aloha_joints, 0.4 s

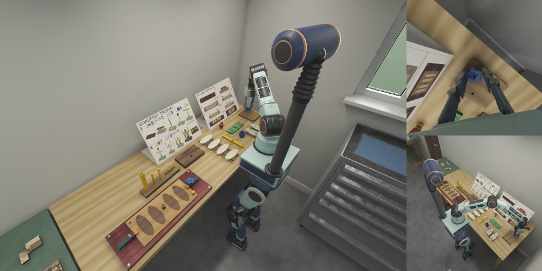R joints 40 61 -21 64 21 58 -25, 435 -497 57, 0 -1 -100, -60 -80 0, 43. Torso joints 434. Base. Camera -223 813 942, 51 -56 -65, -74 -67 0
[0.701, 1.069, -0.362, 1.115, 0.374, 1.010, -0.443, 0.31, 0.434, 0.000, 0.000, 0.000]

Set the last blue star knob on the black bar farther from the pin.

[0.698, 1.031, -0.368, 1.114, 0.363, 1.049, -0.437, 0.24, 0.434, 0.000, 0.000, 0.000]
